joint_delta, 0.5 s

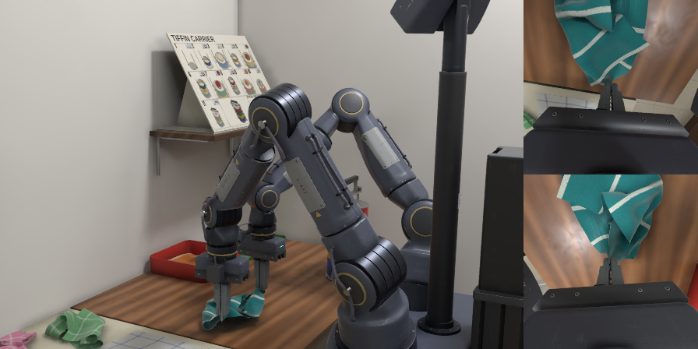R joints -14 41 16 105 -38 51 -29, 418 -41 54, 0 0 -100, 100 -10 0, 2. L joints -16 29 -7 114 -24 43 -56, 410 157 59, 0 0 -100, -100 -10 0, 2. Torso joints 466. Base. Camera -327 1354 625, 46 -87 -18, -88 -47 1

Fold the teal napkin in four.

R504428530532533545468498 L496423519517509566460498 B500500500
